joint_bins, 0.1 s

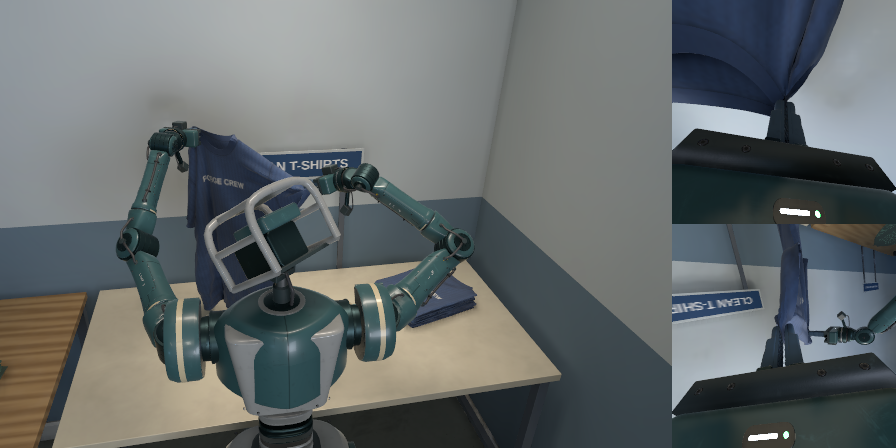R joints 115 56 -72 110 -87 55 -155, 488 -126 1448, 71 62 -35, -66 75 0, 5. L joints 104 23 -49 50 63 -50 3, 738 206 1536, 94 -32 -12, 32 95 -1, 2. Torso joints 502. Base. Camera -892 84 2045, 87 -19 -46, -19 -98 3

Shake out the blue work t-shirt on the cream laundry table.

128 124 128 130 127 129 132 9 130 122 126 118 124 133 128 0 128 128 128 128
